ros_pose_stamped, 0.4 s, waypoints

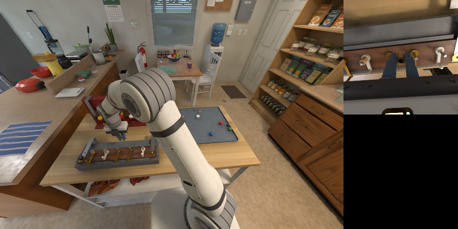R 444 386 164, 0 -1 -100, -5 -100 1, 16. Base. Camera 6 141 731, 73 -9 -68, -12 -99 0
pose: {position: {x: 0.4442, y: 0.3862, z: 0.1644}, orientation: {x: 1.000, y: -0.026, z: -0.001, w: 0.004}}
gripper: {position: 0.0157}
base: {forward: 0.0000, left: 0.0000, turn_left: 0.000}

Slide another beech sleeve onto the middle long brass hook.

pose: {position: {x: 0.4118, y: 0.4244, z: 0.1415}, orientation: {x: 1.000, y: -0.015, z: -0.002, w: 0.000}}
gripper: {position: 0.0100}
base: {forward: 0.0001, left: 0.0000, turn_left: 0.000}
